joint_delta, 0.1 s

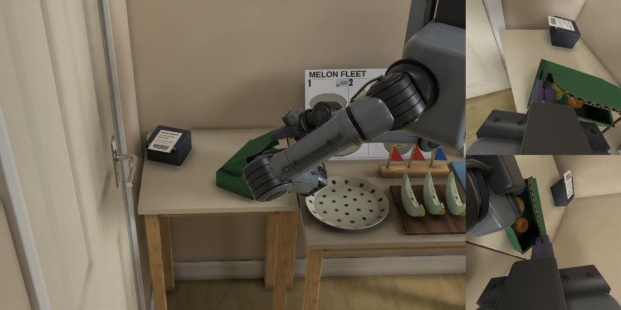R joints 6 -6 -57 103 73 -51 -116, 473 36 174, 77 5 -64, 64 5 77, 2. L joints 48 34 -113 104 64 -69 59, 495 148 96, 83 11 -54, 18 -98 8, 6. Torso joints 470. Base. Camera -411 1426 1289, 49 -65 -59, -80 -60 0

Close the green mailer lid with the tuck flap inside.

R499499502500501494499498 L500500501501500498500507 B500500500
